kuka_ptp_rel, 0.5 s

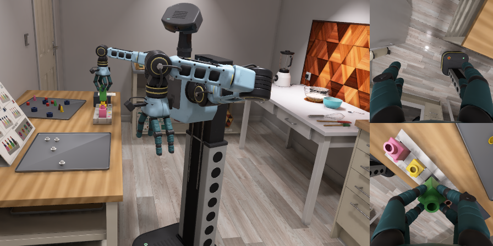R joints 92 123 -85 94 90 -97 36, 200 -648 1009, 0 1 -100, 43 -90 -1, 17, tips 19 -15 130, 19 18 131, -19 18 130, -19 -17 130. L joints 1 108 14 106 112 -99 109, 388 418 1124, 0 0 -100, 0 -100 0, 112, tips 19 66 131, 19 -66 131, -19 -66 131, -19 66 131. Torso joints 707. Base. Camera 772 1170 1482, -51 -79 -33, -85 52 7

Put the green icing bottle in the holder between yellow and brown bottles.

R: PTP_REL {A1 -0.54, A2 0.26, A3 -4.97, A4 -0.04, A5 0.00, A6 5.30, A7 0.06}
R: GRIP(1.7)
R: SET_thumb({thumb_x -0.4, thumb_y -1.0, thumb_z 0.7})
R: SET_index({index_x 1.0, index_y -0.2, index_z -1.0})
R: SET_middle({middle_x 1.0, middle_y -0.2, middle_z -0.1})
R: SET_ring({ring_x 1.0, ring_y -0.5, ring_z 0.0})
L: PTP_REL {A1 0.08, A2 -0.03, A3 -0.02, A4 0.05, A5 -0.02, A6 -0.04, A7 0.04}
